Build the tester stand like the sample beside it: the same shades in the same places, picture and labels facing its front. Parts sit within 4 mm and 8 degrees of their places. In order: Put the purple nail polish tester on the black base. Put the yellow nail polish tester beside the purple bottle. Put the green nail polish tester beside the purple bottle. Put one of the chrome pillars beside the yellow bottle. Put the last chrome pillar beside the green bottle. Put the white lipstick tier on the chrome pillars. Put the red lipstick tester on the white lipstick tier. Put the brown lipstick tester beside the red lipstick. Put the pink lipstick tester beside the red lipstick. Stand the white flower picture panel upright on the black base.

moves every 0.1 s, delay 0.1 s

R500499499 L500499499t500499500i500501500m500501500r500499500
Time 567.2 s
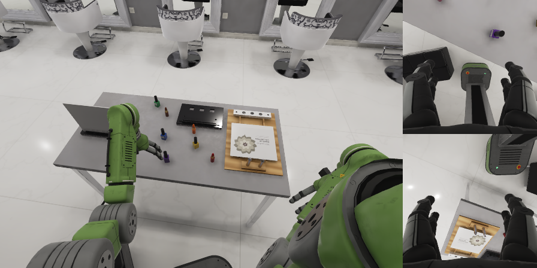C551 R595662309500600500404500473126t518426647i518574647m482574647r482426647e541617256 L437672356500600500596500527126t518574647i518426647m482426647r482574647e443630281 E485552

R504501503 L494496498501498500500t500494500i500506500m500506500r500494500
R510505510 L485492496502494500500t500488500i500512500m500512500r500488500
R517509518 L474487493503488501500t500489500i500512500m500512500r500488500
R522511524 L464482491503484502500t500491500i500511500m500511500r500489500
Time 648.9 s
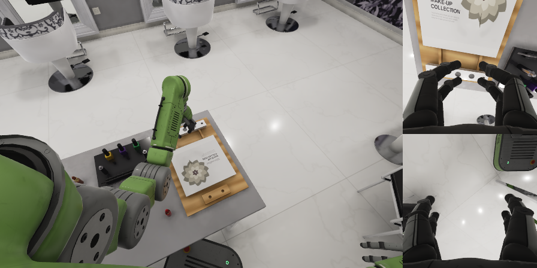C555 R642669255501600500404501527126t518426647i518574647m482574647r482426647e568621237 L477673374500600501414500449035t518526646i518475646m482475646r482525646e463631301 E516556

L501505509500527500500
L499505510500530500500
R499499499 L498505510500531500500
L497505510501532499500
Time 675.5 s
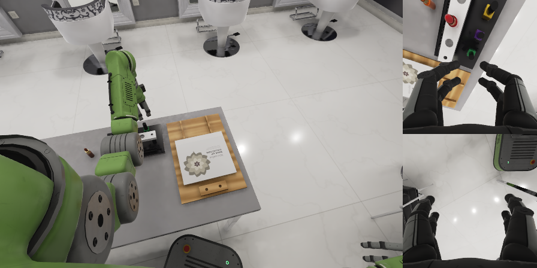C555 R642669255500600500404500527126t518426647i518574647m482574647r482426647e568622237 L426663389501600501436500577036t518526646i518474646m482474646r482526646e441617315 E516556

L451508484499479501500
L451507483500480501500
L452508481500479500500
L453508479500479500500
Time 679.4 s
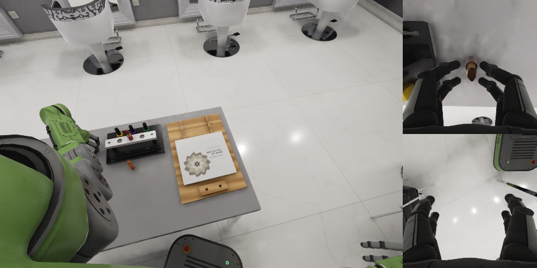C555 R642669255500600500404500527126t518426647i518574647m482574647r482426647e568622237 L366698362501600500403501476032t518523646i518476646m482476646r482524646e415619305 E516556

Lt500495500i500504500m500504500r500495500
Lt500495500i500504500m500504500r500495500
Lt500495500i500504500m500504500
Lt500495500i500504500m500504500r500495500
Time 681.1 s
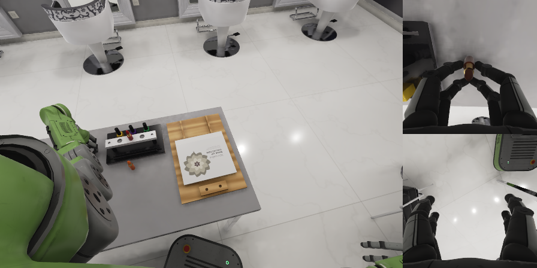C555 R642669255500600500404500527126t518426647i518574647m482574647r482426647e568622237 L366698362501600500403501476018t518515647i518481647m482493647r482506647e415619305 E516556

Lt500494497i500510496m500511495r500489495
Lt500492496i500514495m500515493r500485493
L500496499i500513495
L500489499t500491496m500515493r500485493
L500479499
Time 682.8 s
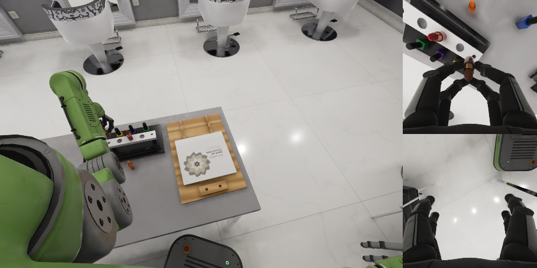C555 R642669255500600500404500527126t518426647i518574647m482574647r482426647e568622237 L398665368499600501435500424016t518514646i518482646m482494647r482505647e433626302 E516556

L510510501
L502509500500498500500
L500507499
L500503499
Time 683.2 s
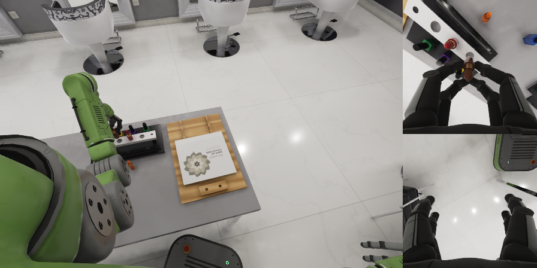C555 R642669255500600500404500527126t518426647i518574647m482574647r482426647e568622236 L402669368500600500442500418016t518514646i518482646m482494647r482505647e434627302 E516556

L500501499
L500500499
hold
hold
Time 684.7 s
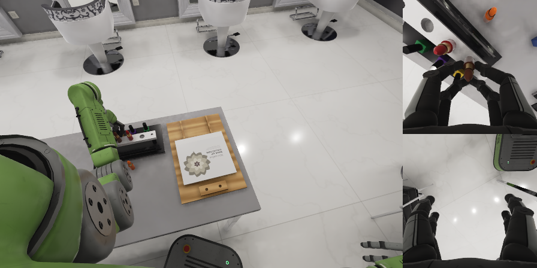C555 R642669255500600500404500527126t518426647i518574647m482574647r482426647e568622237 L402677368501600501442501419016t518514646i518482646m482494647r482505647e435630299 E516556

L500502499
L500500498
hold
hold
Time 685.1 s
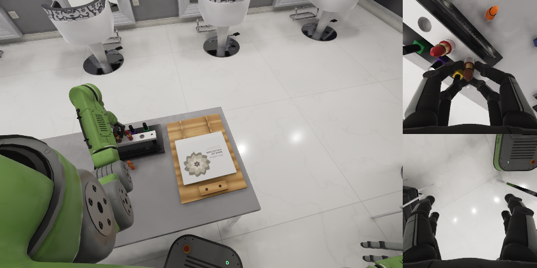C555 R642669255500600500404500527126t518426647i518574647m482574647r482426647e568622237 L402678368501600502442502419016t518514646i518482646m482494647r482505647e435630299 E516556

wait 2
Lt500494498i500510497m500511495r500489495
Lt500498499i500504499m500504498r500496498
Lt500501500i500499500m500499500r500501500
Lt500501500i500499500m500499500r500501500
Lt500502500i500498500m500498500r500502500
Lt500502500i500498500m500498500r500502500
Lt500506500i500494500m500493500r500507500
Lt500511500i500489500m500483500r500517500
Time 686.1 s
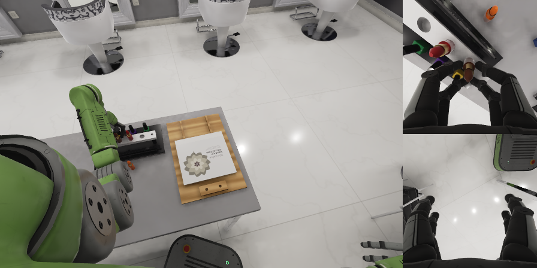C555 R642669255500600500404500527126t518426647i518574647m482574647r482426647e568622237 L402678368501600501442502419024t518518646i518479646m482490647r482509647e435631299 E516556

Li500491500m500484500r500517500
Lt500504500i500495500
Li500501500
Li500503500
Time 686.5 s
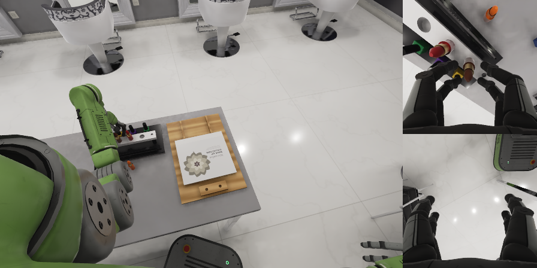C555 R642669255500600500404500527126t518426647i518574647m482574647r482426647e568622237 L402678368501600501442502419039t518526646i518471647m482475647r482526647e435631299 E516556

L500498499i500503500
L500492499i500502500
L500484499
L500474500
L500465499
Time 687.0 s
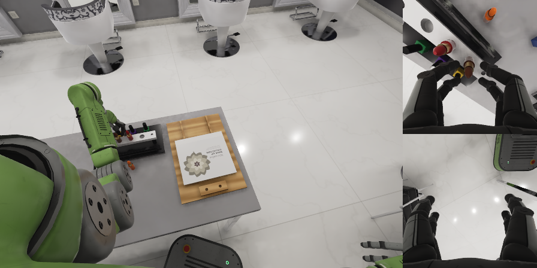C555 R642669255500600500404500527126t518426647i518574647m482574647r482426647e568622237 L402674368501600502442502419036t518526646i518474647m482474647r482526647e435629300 E516556

L497457494500502500500
L493454486500505500500
L485465473500510500500
L478483461499515500500
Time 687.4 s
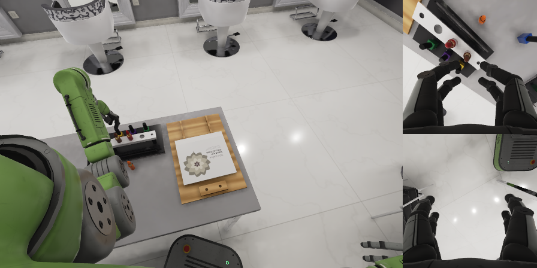C555 R642669255500600500404500527126t518426647i518574647m482574647r482426647e568622236 L400656364500600503438502422036t518526646i518474647m482474647r482526647e433622298 E516556

L475500455499518499500
L475510454499519500500
L475515455499518500500
L475516456499518500500
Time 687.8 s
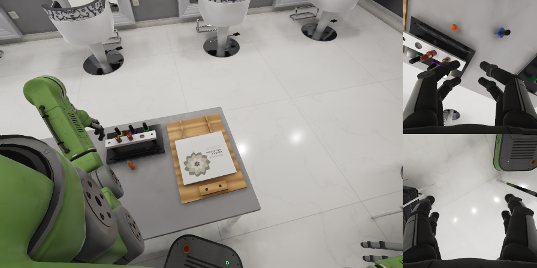C555 R642669255500600500404500527126t518426647i518574647m482574647r482426647e568622237 L390657346501600502420502440036t518526646i518474647m482474647r482526647e433622286 E516556

L475515456499518500500
L475515455499518501500
L475515455499517501500
L475515455499517501500
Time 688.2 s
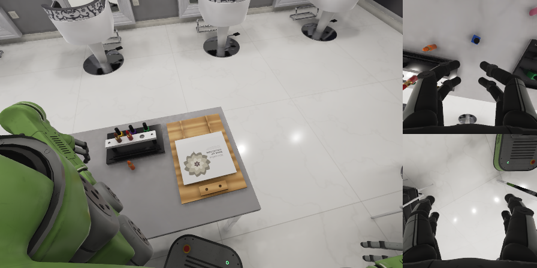C555 R642669255500600500404500527126t518426647i518574647m482574647r482426647e568622237 L379663327501600501407501464036t518526646i518474647m482474647r482526647e433625277 E516556

L475515455500518501500
L475516455500518500500
L475515455499518500500
L475515456499518501500
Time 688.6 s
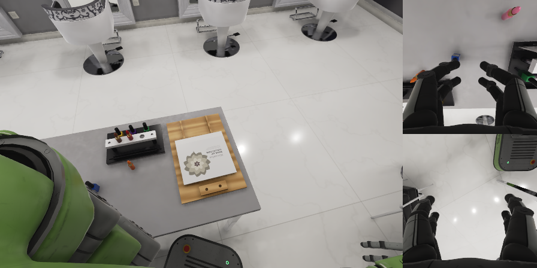C555 R642669255500600500404500527126t518426647i518574647m482574647r482426647e568622237 L369670308502600501401502489036t518526646i518474647m482474647r482526647e433626271 E516556

L476515458500517501500
L477514459500516501500
L480511464500514501500
L484510470499512501500
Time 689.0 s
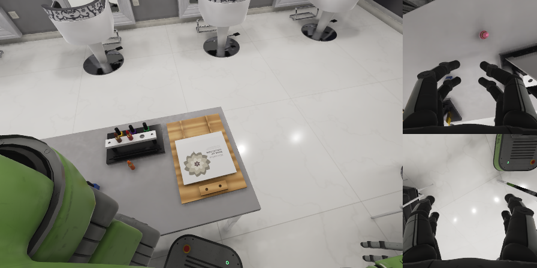C555 R642669255500600500404500527126t518426647i518574647m482574647r482426647e568622237 L359676290501600501401501514036t518526646i518474647m482474647r482526647e430627267 E516556

L489508479499509501500
L493506487500506501500
L496504493
L498502496500501500500
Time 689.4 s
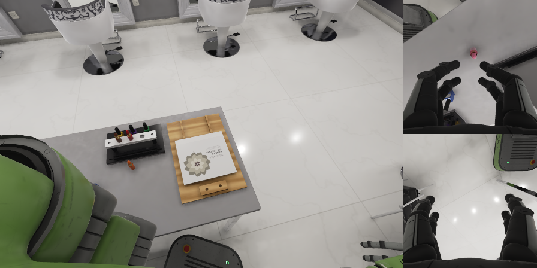C555 R642669255500600500404500527126t518426647i518574647m482574647r482426647e569622237 L354680282500600500403500526036t518526646i518474647m482474647r482526647e428627265 E516556

L499500497
L500500498
L500500499
hold
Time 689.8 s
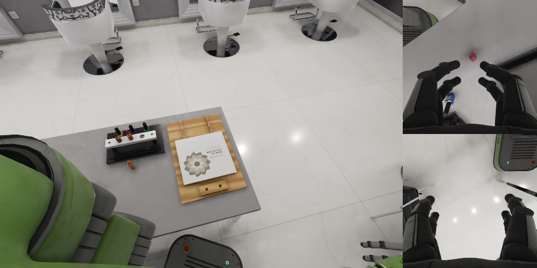C555 R642669255500600500404500527126t518426647i518574647m482574647r482426647e568622237 L354680281500600500404500526036t518526646i518474647m482474647r482526647e428627265 E516556

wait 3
L499500500
hold
L500500500
hold
hold
L498511501
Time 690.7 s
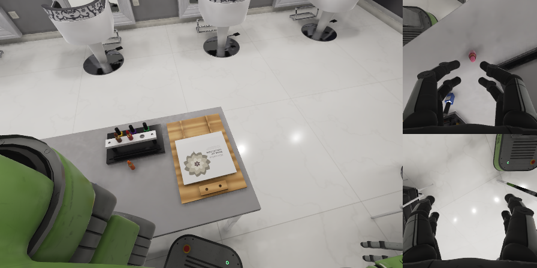C555 R642669255500600500404500527126t518426647i518574647m482574647r482426647e568622237 L354680281500600500404500526036t518526646i518474647m482474647r482526647e428627265 E516556

L496524502
L496532502
L498533500
L500528499500500501500
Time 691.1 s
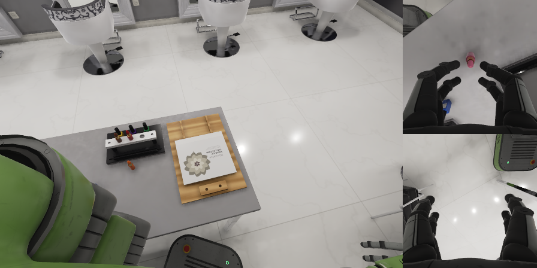C555 R642669255500600500404500527126t518426647i518574647m482574647r482426647e569622237 L352692282501600500404501526036t518526646i518474647m482474647r482526647e427630266 E516556

L501520499
L500510500
hold
L500500499
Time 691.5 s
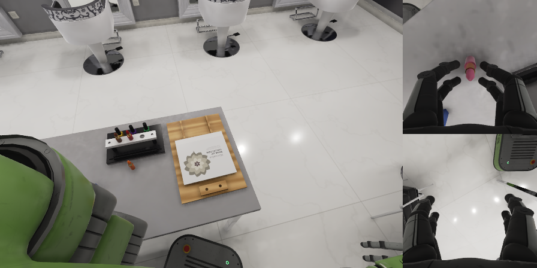C555 R642669255500600500404500527126t518426647i518574647m482574647r482426647e568622237 L352698282500600500404500527036t518526646i518474647m482474647r482526647e427632266 E516556

hold
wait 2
Lt500495500i500505500m500506499r500494499
hold
Li500505500m500506500r500494500
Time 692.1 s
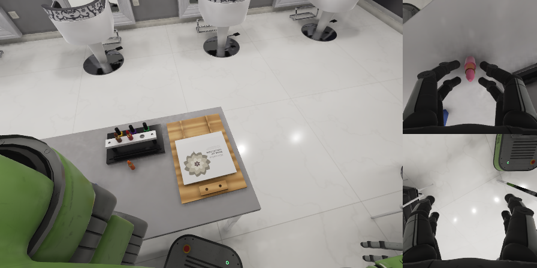C555 R642669255500600500404500527126t518426647i518574647m482574647r482426647e568622237 L352698282500600500404500526032t518523646i518476647m482477647r482524647e427632266 E516556

Lt500495500i500505500m500505500r500495500
Li500505500m500504500r500495500
Lt500496500i500505500m500505500r500495500
Lt500495500i500505500m500505500r500495500
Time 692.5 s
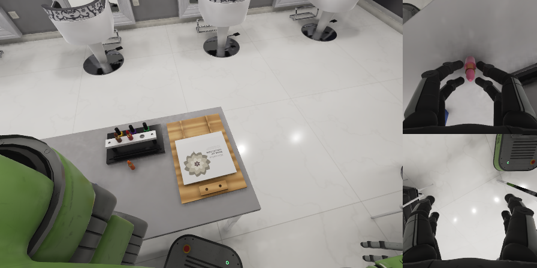C555 R642669255500600500404500527126t518426647i518574647m482574647r482426647e568622237 L352698282500600500404500526020t518518646i518481647m482483646r482517647e427632266 E516556

Li500505500r500495500
Lt500501500i500500499m500505500r500495500
Li500500499m500505500r500495500
Lm500505500r500495500
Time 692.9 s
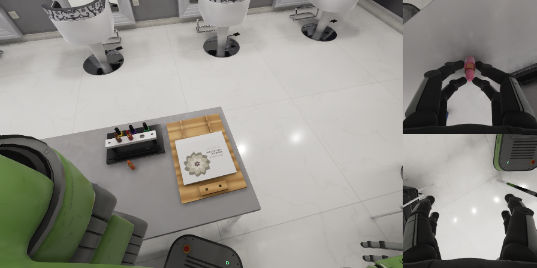C555 R642669255500600500404500527126t518426647i518574647m482574647r482426647e568622237 L352698282500600500404500526019t518517647i518482647m482488647r482512647e427632266 E516556

Lm500505500r500495500
Lm500505500r500494500
Lt500498499i500501499m500501499r500498499
Lt500494498i500507498m500506497r500494497
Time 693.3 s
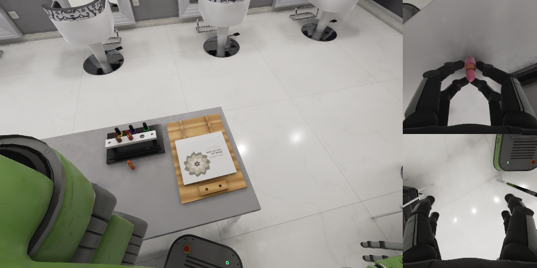C555 R642669255500600500404500527126t518426647i518574647m482574647r482426647e568622237 L352698282500600500404500526020t518518647i518482646m482493647r482507647e427632266 E516556

Lt500491497i500512496m500511494r500489494
Lt500490497i500514495m500513494r500487494
hold
L500496500
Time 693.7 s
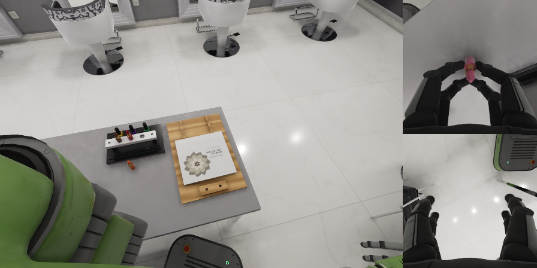C555 R642669255500600500404500527126t518426647i518574647m482574647r482426647e568622237 L352698282500600500404500526016t518516646i518484646m482494646r482505646e427632266 E516556

L500489500
L500479500
L501469500
L505459505
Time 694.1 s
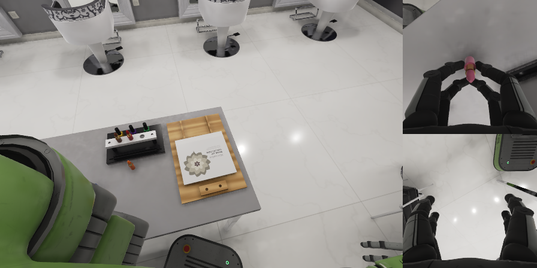C555 R642669255500600500404500527126t518426647i518574647m482574647r482426647e569622237 L352692282500600500404500526016t518516646i518484646m482494646r482505646e428630266 E516556

L512453513
L522457525500501499500
L531469536500503499500
L537481543500503499500
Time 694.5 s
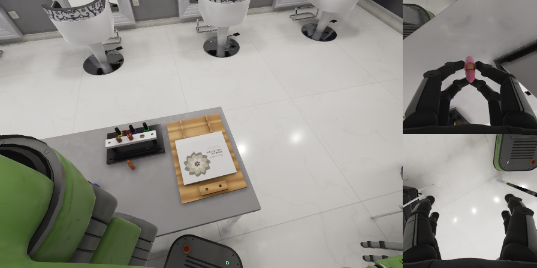C555 R642669255501600500404501527126t518426647i518574647m482574647r482426647e568622237 L359674290499600500404499527016t518516646i518484646m482494646r482505646e432626268 E516556

L539488545500502499500
L540490545500503499500
L540491545500503499500
L540492546500503499500
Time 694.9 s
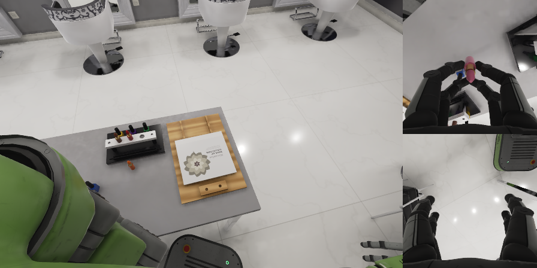C555 R642669255500600500404500527126t518426647i518574647m482574647r482426647e568622237 L375668309499600500405499532016t518516646i518484646m482494646r482505646e439626270 E516556

L539492546
L540491546501502499500
L540491546501503499500
Re500501500 L540491545500503499500e504490516
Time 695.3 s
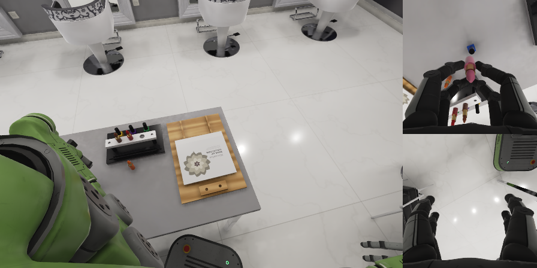C555 R642669255500600500404500527126t518426647i518574647m482574647r482426647e568622237 L392665329499600500406500535016t518516646i518484646m482494646r482505646e441625275 E516556

L539491545500503499500e503490520
L539491545501503500500
L539492545501502500500
L539491546501502499500
